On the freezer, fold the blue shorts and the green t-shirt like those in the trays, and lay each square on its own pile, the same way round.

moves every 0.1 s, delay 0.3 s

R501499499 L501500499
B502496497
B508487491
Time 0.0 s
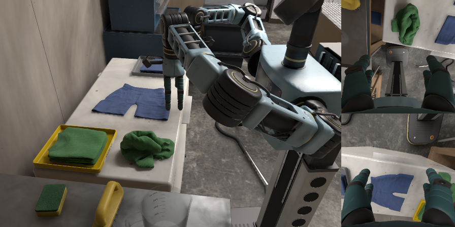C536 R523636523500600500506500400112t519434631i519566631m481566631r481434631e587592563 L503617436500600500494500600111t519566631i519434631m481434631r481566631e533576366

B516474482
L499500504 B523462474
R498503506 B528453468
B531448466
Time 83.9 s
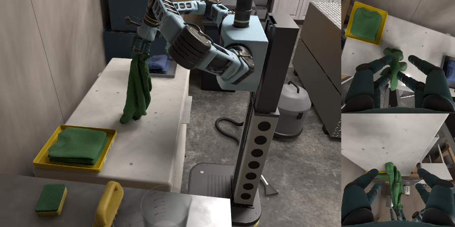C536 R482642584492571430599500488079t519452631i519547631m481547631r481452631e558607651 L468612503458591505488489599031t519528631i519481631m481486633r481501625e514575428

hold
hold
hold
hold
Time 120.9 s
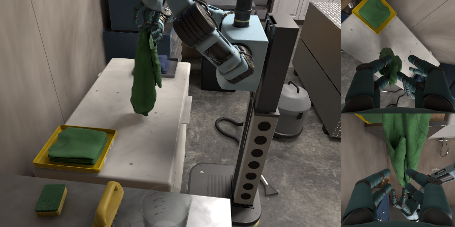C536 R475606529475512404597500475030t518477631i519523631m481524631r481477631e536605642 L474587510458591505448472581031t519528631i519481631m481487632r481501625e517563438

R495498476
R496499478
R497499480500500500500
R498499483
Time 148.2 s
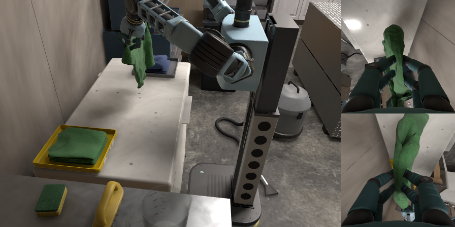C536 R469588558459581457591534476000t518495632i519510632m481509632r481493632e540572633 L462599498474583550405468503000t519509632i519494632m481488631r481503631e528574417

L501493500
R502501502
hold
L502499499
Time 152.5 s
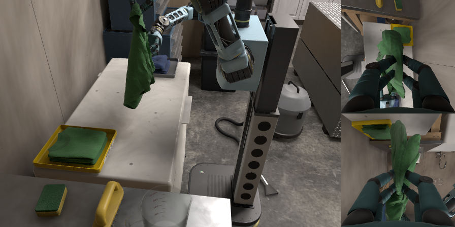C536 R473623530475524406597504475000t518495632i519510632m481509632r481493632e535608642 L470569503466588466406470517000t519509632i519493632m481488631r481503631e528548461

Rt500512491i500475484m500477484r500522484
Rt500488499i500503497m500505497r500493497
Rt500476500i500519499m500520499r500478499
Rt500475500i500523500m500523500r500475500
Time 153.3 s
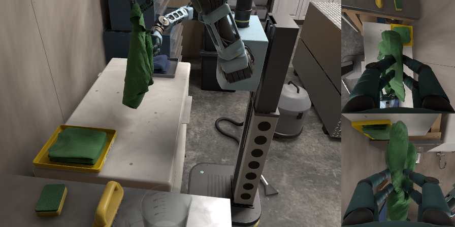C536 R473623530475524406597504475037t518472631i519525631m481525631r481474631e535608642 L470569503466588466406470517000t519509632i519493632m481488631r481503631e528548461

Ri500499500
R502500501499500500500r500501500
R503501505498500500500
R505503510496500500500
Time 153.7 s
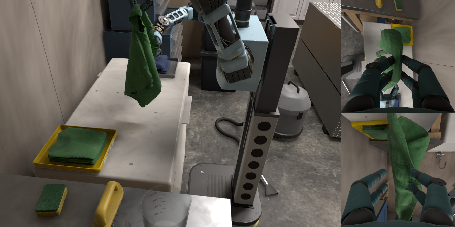C536 R473623530475524406597504475044t518470631i519530631m481530631r481469631e535608642 L470569503466588466406470517000t519509632i519493632m481488631r481503631e528548461

R506505515495500500500
R507507518494500500500
R508508520493500500500
R509510520492500500500
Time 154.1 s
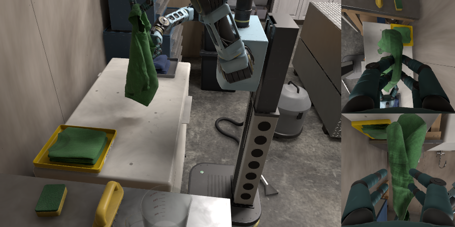C536 R474624532475522406597503475043t518470631i519530631m481530631r481470631e538611643 L470569502466588466406470517000t519509632i519493632m481488631r481503631e528548461

R509511520492500500500
R510513519493500500500
R510515518494500501500
R511516517494501501500
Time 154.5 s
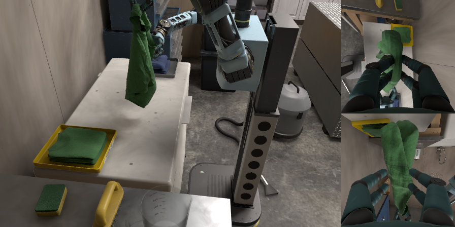C536 R476626538474516405597501474043t518470631i519530631m481530631r481470631e543616646 L470569503466588466406470517000t519509632i519493632m481488631r481503631e528548461

R511517516495501502500
R511517514495502502500
R511518512496501502500
R510517511496501501500
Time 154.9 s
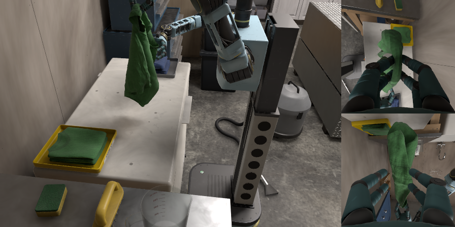C536 R479631545474507404596500474043t518470631i519530631m481530631r481470631e552623648 L470569503466588466406470517000t519509632i519493632m481488631r481503631e528548461

R509516509496501501500
R507512506
R505508503
hold
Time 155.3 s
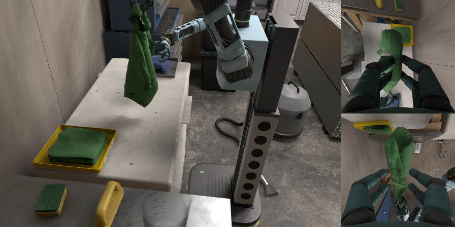C536 R482636550472503404596500472043t518470631i519530631m481530631r481470631e557625649 L470569503466588466406470517000t519509632i519493632m481488631r481503631e528548461

hold
hold
hold
hold
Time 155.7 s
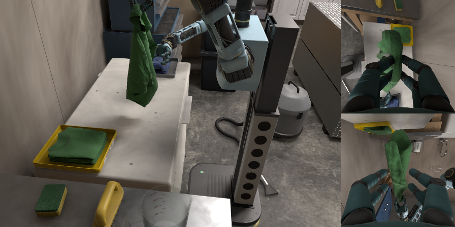C536 R483640552471500404596500471043t518470631i519530631m481530631r481470631e559626650 L470569503466588466406470517000t519509632i519493632m481488631r481503631e528548461

R501499498
R501499497
hold
hold
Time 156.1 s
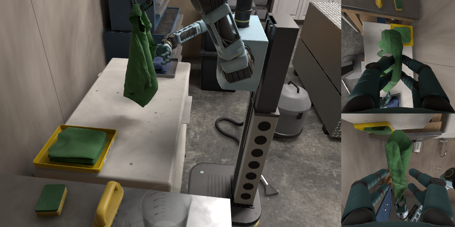C536 R483640552472500404596500472043t518470631i519530631m481530631r481470631e559626650 L470569503466588466406470517000t519509632i519493632m481488631r481503631e528548461

hold
hold
hold
hold
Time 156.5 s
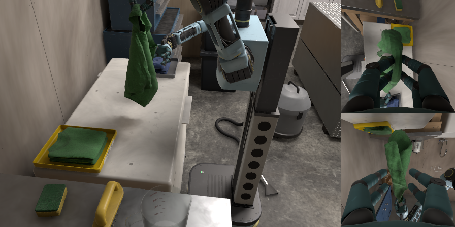C536 R483640551472500404596500472043t518470631i519530631m481530631r481470631e559626650 L470569503466588466406470517000t519509632i519493632m481488631r481503631e528548461

hold
hold
hold
hold
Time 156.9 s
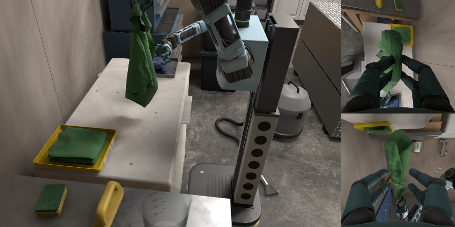C536 R483639551472500404596500472043t518470631i519530631m481530631r481470631e559626650 L470569503466588466406470517000t519509632i519493632m481488631r481503631e528548461

hold
hold
hold
hold
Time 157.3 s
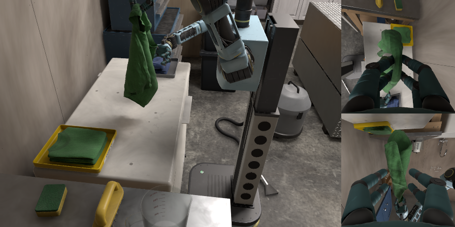C536 R483639551472500404596500472043t518470631i519530631m481530631r481470631e559626650 L470569503466588466406470517000t519509632i519493632m481488631r481503631e528548461

hold
hold
hold
hold
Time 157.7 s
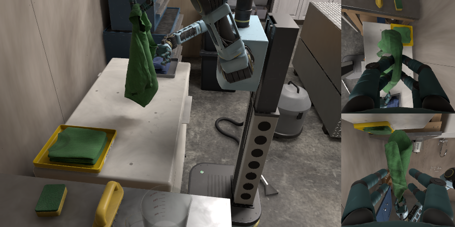C536 R483639551472500404596500472043t518470631i519530631m481530631r481470631e559626650 L470569503466588466406470517000t519509632i519493632m481488631r481503631e528548461

R501500498500501500500 L501499499501499500500
L501499498501497501500
R502501497 L502500498501495501500
R502501497500502500500 L502500498501494501500
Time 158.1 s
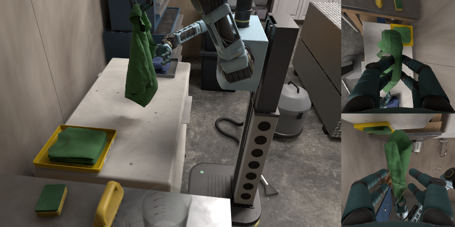C536 R483639551472500404596500472043t518470631i519530631m481530631r481470631e559626650 L470569503466588466406470517000t519509632i519493632m481488631r481503631e528548461

R503502496 L502500498501494501500
R503502496500502500500 L502500498501493501500
R502502496500502500500 L502500498501493502500
R502502496500503500500 L502501498501492502500
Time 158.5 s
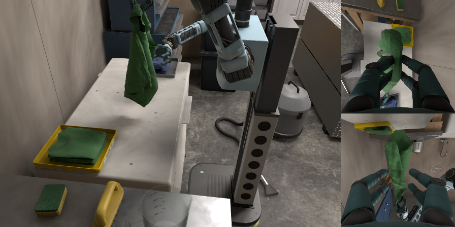C536 R484640550470500404596500470043t518470631i519530631m481530631r481470631e559626649 L470569502467588466406469513000t519509632i519493632m481488631r481503631e528548461

R503502496500503500500 L502501498501492502500
R503502496500503500500 L502501498501491501500
R503502496500503500500 L502500497501491501500
R503502495500503500500 L502500497501491502500
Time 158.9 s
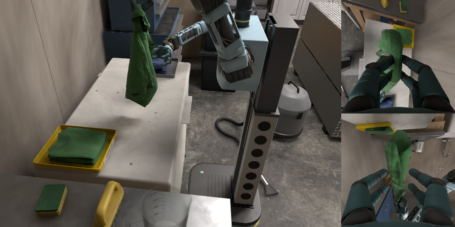C536 R484641550468500405595500468043t518470631i519530631m481530631r481470631e560627649 L470569502468588464406467505000t519509632i519493632m481488631r481503631e528547462

R503503495500503500500 L501500497501491502500
R503503495 L502500498501490502500
R503503495500503500500 L502501498502490502500
R503503495500503500500 L502501498502490502500
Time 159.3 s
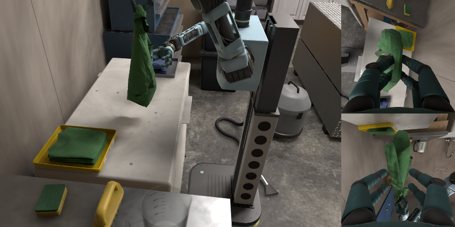C536 R485642549465500406594499465043t518470631i519530631m481530631r481470631e561627649 L471570502470588462406466495000t519509632i519493632m481488631r481503631e528547463

R503503495500504500500 L502501497502490502500
R503503495 L502501497501490502500
R503502495501503500500 L502501497501490502500
R503502495501503500500 L502501498501490502500
